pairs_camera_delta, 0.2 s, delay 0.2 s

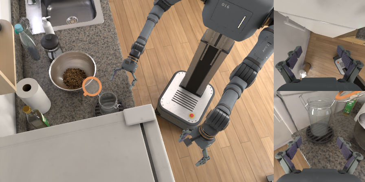R -92 -32 1390, -43 90 -2, -89 -43 17, 106. L 213 254 1029, -30 67 68, -51 -71 48, 106. Camera 2269, 4 -43 -90

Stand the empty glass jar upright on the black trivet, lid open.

done
